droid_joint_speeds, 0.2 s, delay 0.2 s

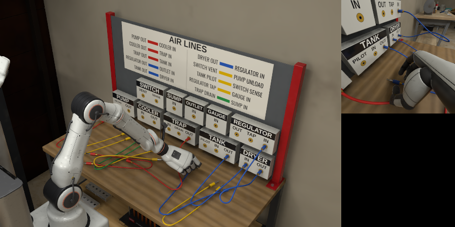R joints 6 21 121 93 -31 0, 685 -154 43, 55 10 -83, 16 -99 -1, 22, tips 23 36 155, 24 97 157, 9 62 106, -14 57 94, -30 56 84. Torso joints 439. Base. Camera -509 -989 1251, 66 53 -53, 62 -78 0

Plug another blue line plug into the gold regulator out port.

[0.00, 0.00, 0.00, 0.00, 0.00, 0.00, 0.84, 0.000, 0.000, 0.000, 0.000, 0.000, 0.000, 0.000, 0.000, 0.000, 0.000, 0.000, 0.000, 0.000, 0.000, 0.000, 0.000, 0.000, 0.000, 0.00]
